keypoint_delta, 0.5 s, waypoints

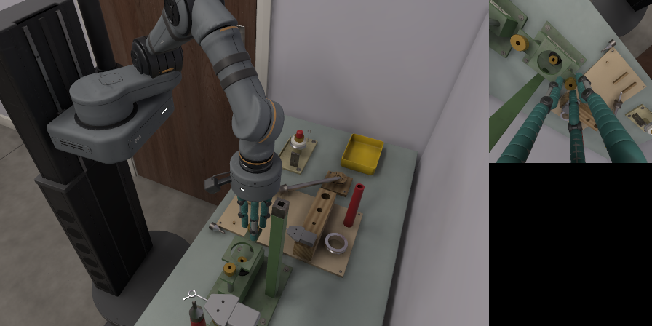R 22 664 499, 0 100 -1, -85 0 53, 32. Base. Camera 805, 0 68 73, 100 0 0

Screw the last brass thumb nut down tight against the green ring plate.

R500500501478500500521500499 B500500500
